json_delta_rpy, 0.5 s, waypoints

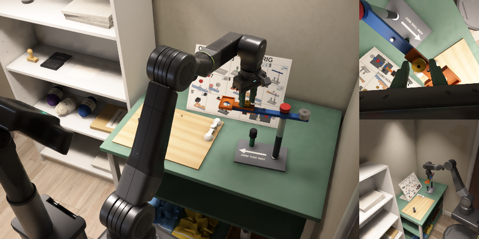R 651 -76 271, 0 0 -100, -91 41 0, 37. Camera -343 -483 1143, 60 43 -67, 56 -83 -3

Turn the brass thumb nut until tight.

{"arm": {"position": {"x": 0.1, "y": 0.0, "z": -0.1}, "rotation": {"roll": -0.2, "pitch": -0.2, "yaw": 60.5}}}
